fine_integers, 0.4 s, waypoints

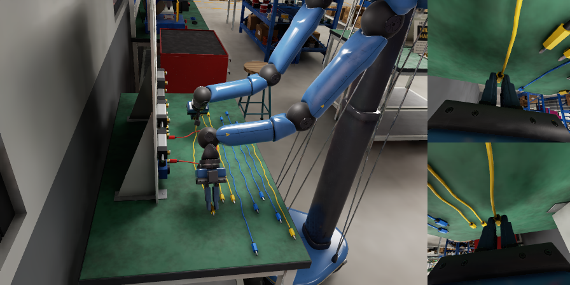R 558 -265 49, 5 -64 -77, 100 7 0, 13. L 563 355 47, -2 63 -77, -100 -3 0, 13. Base. Camera 729 1107 783, -17 -83 -54, -99 15 7
55793,-26473,4880,17447,18771,-6252,1334,56305,35526,4732,-18579,17957,6599,1334,0,0,0

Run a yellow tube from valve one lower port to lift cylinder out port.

39849,-24291,8474,15933,19776,-5791,34,40319,33900,8259,-17052,18985,6135,34,11,1,0
